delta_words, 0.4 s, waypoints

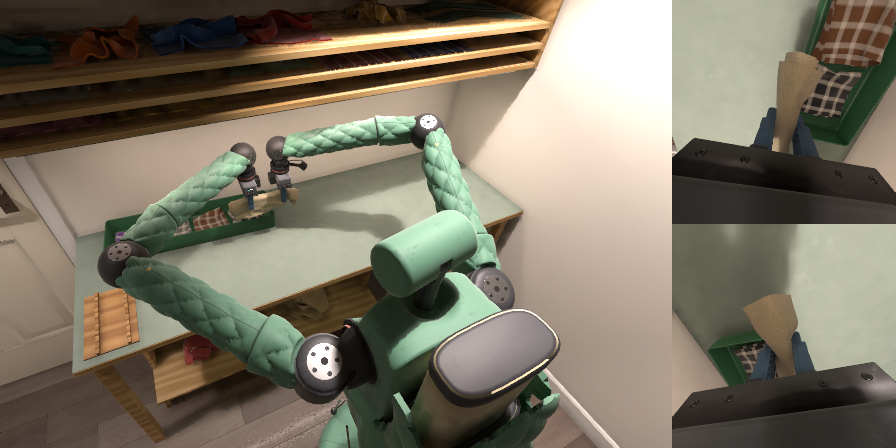R -168 878 1101, 1 100 0, 40 0 -92, 21. L -282 879 1051, 0 100 0, -39 0 92, 22. Base. Camera 1045, 3 68 74, 100 -4 0

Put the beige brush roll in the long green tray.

R right 1 tipaway 0 close 1 L right 1 up 1 tipaway 0 close 2 B500500500
